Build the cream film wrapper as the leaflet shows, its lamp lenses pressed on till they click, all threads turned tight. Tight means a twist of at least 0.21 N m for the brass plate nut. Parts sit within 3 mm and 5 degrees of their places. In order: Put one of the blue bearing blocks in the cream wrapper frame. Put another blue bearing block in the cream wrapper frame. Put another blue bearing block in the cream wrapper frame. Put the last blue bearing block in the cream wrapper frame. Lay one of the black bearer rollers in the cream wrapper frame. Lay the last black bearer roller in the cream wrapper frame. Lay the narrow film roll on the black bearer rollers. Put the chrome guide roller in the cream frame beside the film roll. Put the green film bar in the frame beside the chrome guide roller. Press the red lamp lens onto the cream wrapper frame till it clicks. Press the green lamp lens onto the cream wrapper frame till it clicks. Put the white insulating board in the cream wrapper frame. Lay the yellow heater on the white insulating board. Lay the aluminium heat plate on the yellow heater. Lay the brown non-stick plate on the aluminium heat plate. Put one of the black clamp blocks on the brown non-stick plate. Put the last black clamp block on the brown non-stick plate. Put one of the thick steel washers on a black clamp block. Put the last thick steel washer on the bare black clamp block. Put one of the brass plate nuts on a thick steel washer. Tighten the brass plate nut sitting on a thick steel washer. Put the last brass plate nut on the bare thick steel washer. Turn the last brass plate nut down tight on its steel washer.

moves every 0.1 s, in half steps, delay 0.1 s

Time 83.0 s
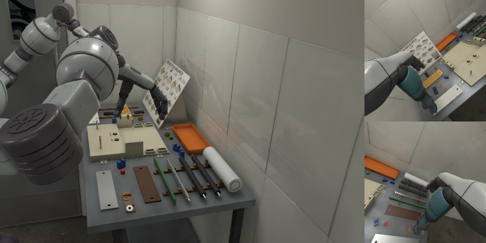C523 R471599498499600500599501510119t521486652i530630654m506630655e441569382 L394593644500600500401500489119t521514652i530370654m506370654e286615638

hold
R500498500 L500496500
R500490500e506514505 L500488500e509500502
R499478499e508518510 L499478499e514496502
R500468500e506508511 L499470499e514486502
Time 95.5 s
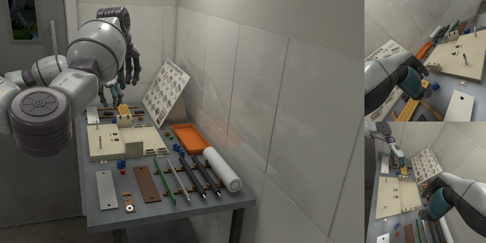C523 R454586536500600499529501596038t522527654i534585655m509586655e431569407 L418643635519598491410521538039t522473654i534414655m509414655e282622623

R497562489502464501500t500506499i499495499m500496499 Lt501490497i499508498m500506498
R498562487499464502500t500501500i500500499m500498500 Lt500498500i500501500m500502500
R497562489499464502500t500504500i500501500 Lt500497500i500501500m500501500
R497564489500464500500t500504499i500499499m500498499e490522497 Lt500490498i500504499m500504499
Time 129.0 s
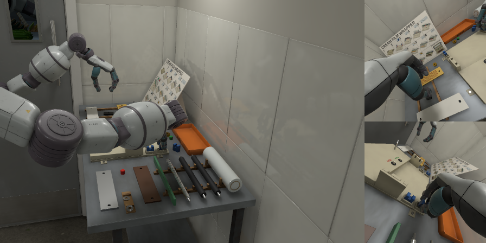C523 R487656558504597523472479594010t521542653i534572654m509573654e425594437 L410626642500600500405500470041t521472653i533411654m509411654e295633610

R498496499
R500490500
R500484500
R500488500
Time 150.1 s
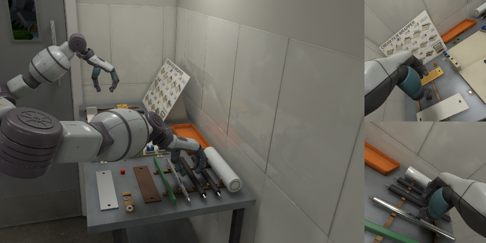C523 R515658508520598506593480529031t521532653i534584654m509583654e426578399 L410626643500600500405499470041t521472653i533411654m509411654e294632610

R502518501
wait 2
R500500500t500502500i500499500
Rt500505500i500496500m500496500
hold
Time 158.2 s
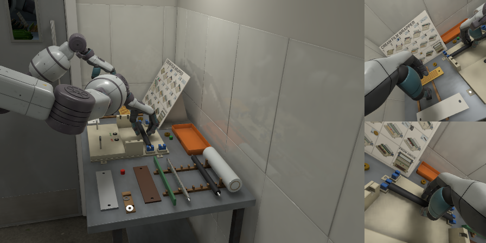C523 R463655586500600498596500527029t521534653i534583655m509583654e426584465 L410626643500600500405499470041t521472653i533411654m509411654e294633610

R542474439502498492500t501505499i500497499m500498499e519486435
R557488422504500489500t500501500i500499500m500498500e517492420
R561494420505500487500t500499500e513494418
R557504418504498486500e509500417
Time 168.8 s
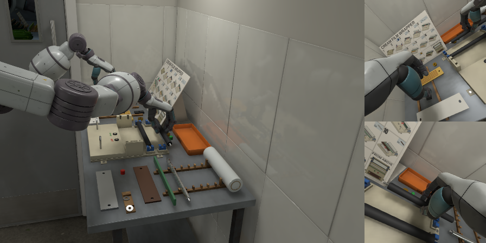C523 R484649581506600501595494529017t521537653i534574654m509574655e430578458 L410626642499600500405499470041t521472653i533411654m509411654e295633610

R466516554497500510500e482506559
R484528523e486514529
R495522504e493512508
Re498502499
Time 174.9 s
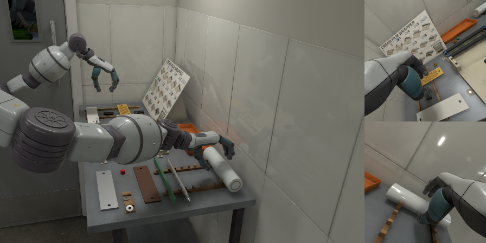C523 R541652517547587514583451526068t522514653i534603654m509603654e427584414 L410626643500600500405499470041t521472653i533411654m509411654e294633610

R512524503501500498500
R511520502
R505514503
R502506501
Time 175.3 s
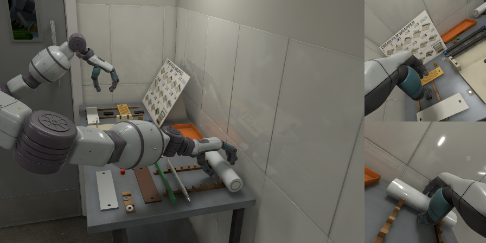C523 R544657518548587515583450526068t522514653i534603654m509603654e427587419 L410626642500600500405499470041t521472653i533411654m509411654e294633610

hold
Rt500502500i500498500m500498500
Rt500505500i500495500m500495500
Ri500495500m500495500
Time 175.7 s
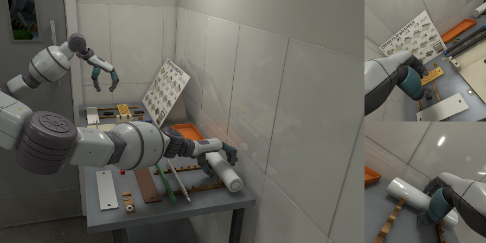C523 R544658518548586515583450525066t522515653i534602654m509602654e427588419 L410626642500600500405500470041t521472653i533411654m509411654e294633610

Rt500505500i500495500m500495500
Rt500504500i500495500m500495500
Rt499504500i500495500m500495500
Ri500495500m500499500
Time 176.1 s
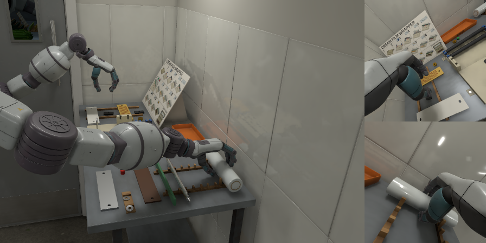C523 R544658518548586515583450525054t522521653i534595655m509595655e427588419 L410626643500600500405499470041t521472653i533411654m509411654e294633610

Rt500502500i499499500m500499500
Rt501510499i499496500m500495499
Rt501518498i499492499m499491498
Rt501520496i499490498m499490497
Rt501521496i499488498m499488497
Ri499488498m500488497
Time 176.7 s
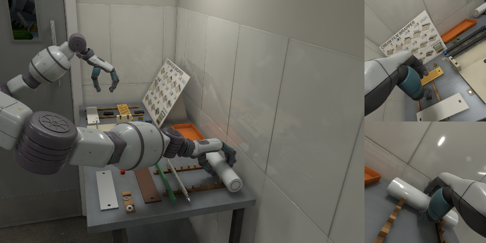C523 R544658518548586515583450526050t522523653i533593655m509594654e427588419 L410626643500600500405499470041t521472653i533411654m509411654e294633610

hold
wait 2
R500466500
R498436503e515460479
R480422523498500503500
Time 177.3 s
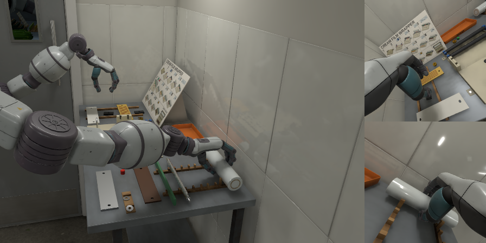C523 R544654518548586515583450525050t521522653i533592654m509593654e427587418 L410626643499600500405499470041t521472653i533411654m509411654e294633610

R453436544498500508500
R435460564496500511500
R427482573495500516500e513478526
R424494578494500518500e513482538
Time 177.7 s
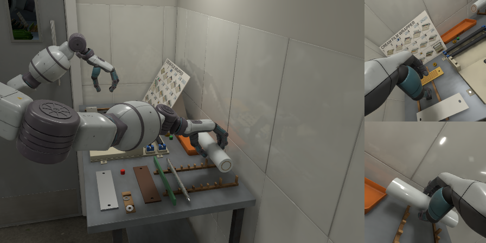C523 R534643528543590513586456526050t521522653i534592654m509593654e430579417 L410626642500600500405499470041t521472653i533411654m509411654e295633610

R425494577494500518500e510488543
R421498576494498518500e508494546
R423496576495500516500e507494551
R423496576495500516500e507494555
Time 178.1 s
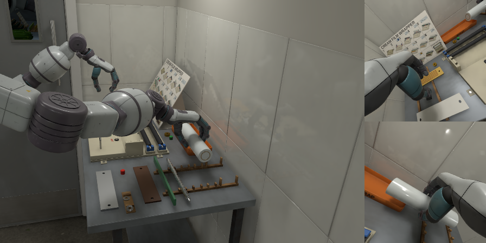C523 R517643544531595510590467528050t521522653i534592654m509593654e432577425 L410626643499600500405499470041t521472653i533411654m509411654e294632610

R423496576494500515500e505496559
R425496577494500515500e503498562
R423498576494500518500e499500564
R423496576494500518500e498498566
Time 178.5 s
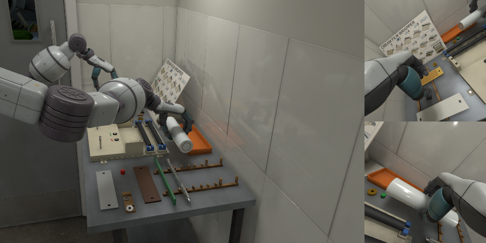C523 R500643561520598506594479529050t521522653i534592654m509593654e433577438 L410626643499600500405499470041t521472653i533411654m509411654e295633610

R424494574495500516500e496498567
R424498574495500516500e492500569
R426498575495500516500e490500573
R427500573494498515500e487500574
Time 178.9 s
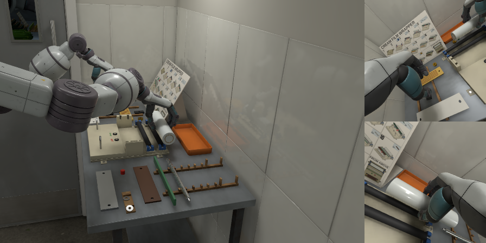C523 R483643577508600502595492529050t521522653i534592654m509593654e432577452 L410626643499600500405499470041t521472653i533411654m509411654e294633610

R431506566495498513500e486504568
R456518544498500508500e487508546
R483530518e490514522
R497522501
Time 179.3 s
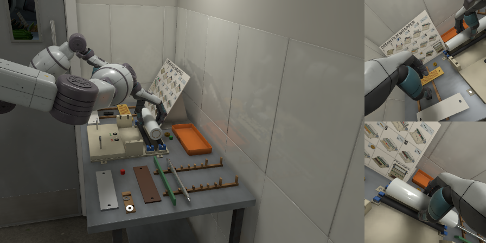C523 R471646589500600499596500530050t521522653i534592654m509593654e429578466 L410626643499600500405499470041t521472653i533411654m509411654e294633610

R501506498
hold
hold
hold
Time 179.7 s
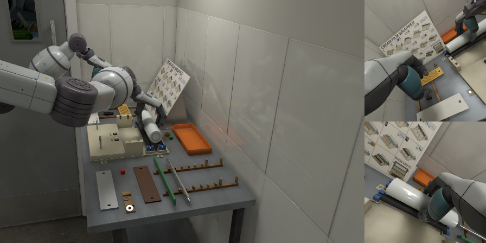C523 R471649589500600499596500530050t521522653i534592654m509593654e428579467 L410626642500600500405499470041t521472653i533411654m509411654e295633610

hold
R498498499
R496500500502500501500
R497502501
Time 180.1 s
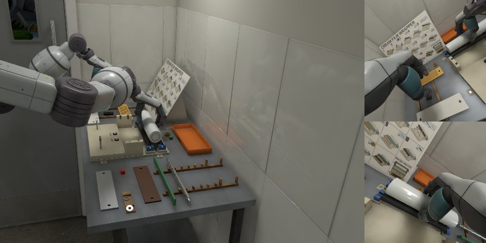C523 R470649589500600500596500530050t521522653i534592654m509593654e428580467 L410626643500600500405499470041t521472653i533411654m509411654e294633610

R500504500
R500506500
R498506499t502522496
R498506499
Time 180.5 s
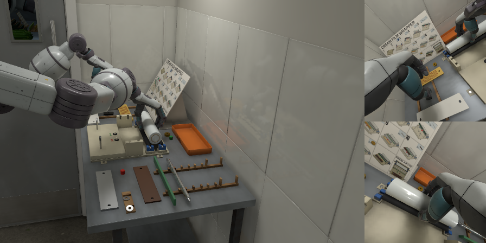C523 R470650589500600500596500530050t521522653i534592654m509593654e427581467 L410626643500600500405499470041t521472653i533411654m509411654e295633610

R500506500
hold
hold
hold
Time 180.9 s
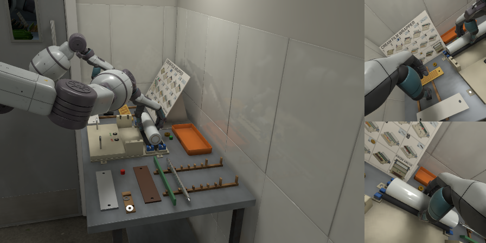C523 R470651589500600500596500530050t522522653i534592654m509593654e427581467 L410626643500600500405499470041t521472653i533411654m509411654e295633610

R497502501t501511498i500495499m500495499
Rt500499500i500499500m500499500
Ri500501500m500501500
Rt500499500
Ri500501500
Rt500499500m500501500
R500500500t500495500i500504500m500504500
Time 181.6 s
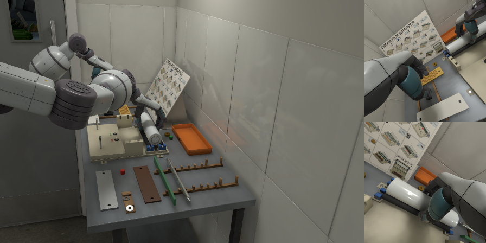C523 R470652589500600500596500530054t522521653i534595655m509595655e427581467 L410626642499600500405499470041t521472653i533411654m509411654e294633610

Rt500494500i500506500m500506500
Rt500496500
Ri500502500m500502500
R500482500
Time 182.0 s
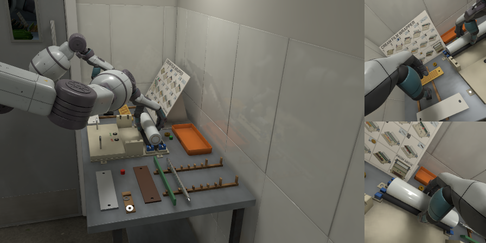C523 R470652589500600500595500530065t521516653i534600655m509601655e427582467 L410626643500600500405499470041t521472653i533411654m509411654e294633610

R500452500
R508438482t500505500i500497500m500496500e518466478
R521452448t500508500i500493500m500493500e523470449
R533472420t500511500i500490500m500490500e521482424
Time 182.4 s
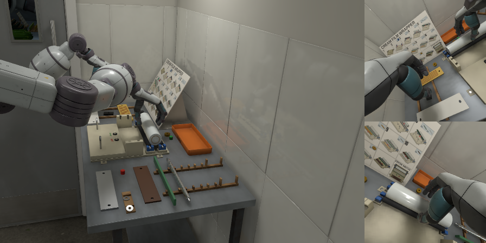C523 R470643588500600500595500530064t521516653i534600655m509600655e429578465 L410626643500600500405500470041t521472653i533411654m509411654e295633610

R539490405t500511500i500489500m500489500e518494413
R541496401t500510500i500489500m500489500e513494410
R540504400499500502500t500509500i500495500m500495500e508496410
R540500403t500502500i500495500m500495500e505492412
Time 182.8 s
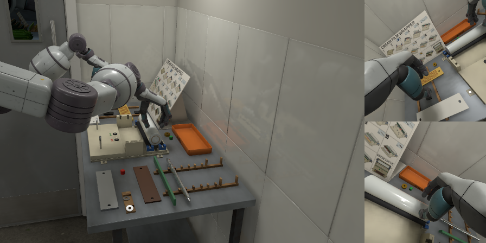C523 R478640568500600500596500530037t522529653i534587655m509587655e433575446 L410626642500600500404499470041t521472653i533411654m509411654e294633610

R539502402t500503500i500496500m500496500e502494413
R539502402i500498499m500498499e498492416
R540502400t500509498i499495499m499496498e496490416
R541500401t500501500i500499500m500499500e492488419
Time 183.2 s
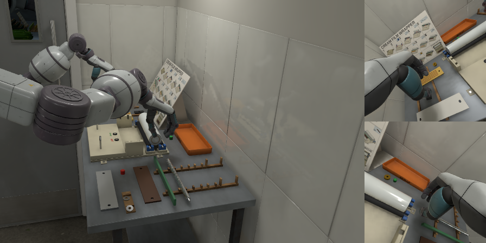C523 R486641547500600500596500530028t522534653i534582655m509582654e433574427 L410626643500600499405499470041t521472653i533411654m509411654e294633610

R540502400t500503499i500499500m500498500e488490421
R539500402t500497501i500501501m500501501e486490425
R539502402e485488426
R538508404e484490433
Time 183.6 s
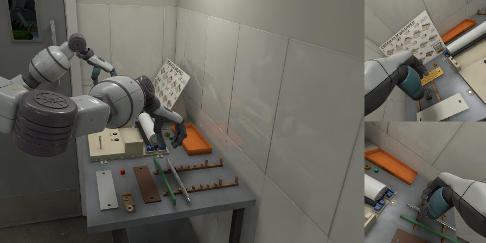C523 R495640525500600500596500530022t522537653i534580654m509580654e431571409 L410626643500600500404500470041t521472653i533411654m509411654e294632610

R537514408500502500500e482494439
R529526431
R514540464
R503534490
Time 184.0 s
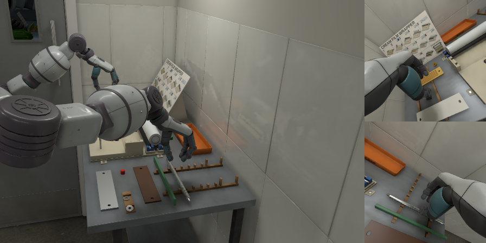C523 R503644506500600500596500529025t522535653i533581655m509581654e427570396 L410626642500600500404500470041t521472653i533411654m509411654e294633610

R500516500498500499500
hold
hold
R500500500
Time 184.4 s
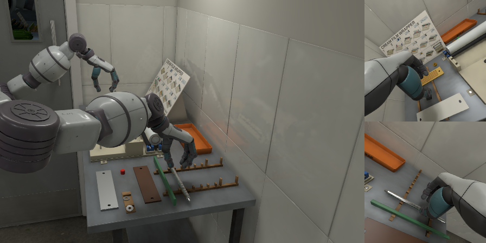C523 R503648505500600499596500529025t522535653i533581655m509581654e426572396 L410626643500600500405499470041t521472653i533411654m509411654e295633610

R502514501
R503538499
R501552498500498500500
R500548500e496516507
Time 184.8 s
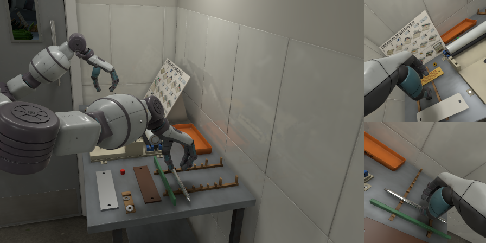C523 R503652505500600499596500529025t522535653i533581655m509581654e426574397 L410626642500600500405499470041t521472653i533411654m509411654e294633610

R500536500
R498532499
R498526499
hold
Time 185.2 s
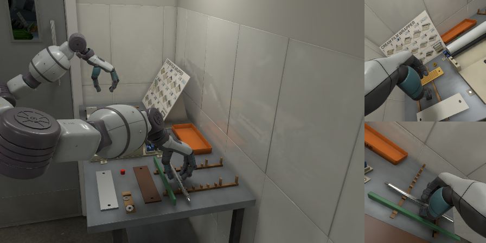C523 R503661505500600499595501530025t522535653i533581655m509581654e425578398 L410626642500600500405499470041t521472653i533411654m509411654e294632610

hold
Rt500502500i500497500m500498500
Rt500505500i500494500m500495500
Rt500505500i500493500
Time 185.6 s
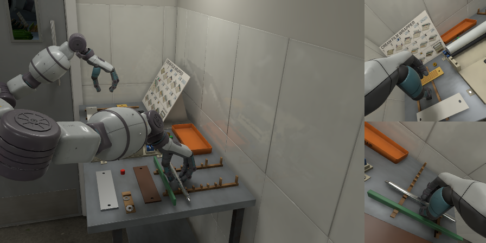C523 R503662505500600499595500530023t522536653i533579655m509580654e425578398 L410626642500600500405499470041t521472653i533411654m509411654e294632610

Rt500505500i500493499m500495500
Rt500505500i500498499m500495500
Rt499500500m500495500
Rt500503499i500497499m500499499
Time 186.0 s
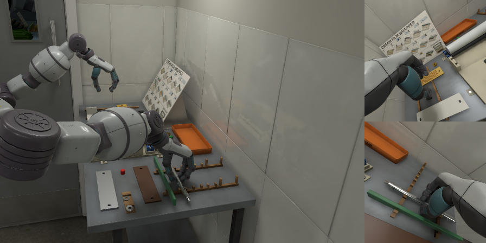C523 R503662505500600499595500530013t522540654i534574655m509574655e425578398 L410626643500600500405499470041t521472653i533411654m509411654e294633610

Rt500508497i499494499m500497498
Rt501514496i499493498m500496497
Rt501515496i499492498m500494498
R500500500m499494497
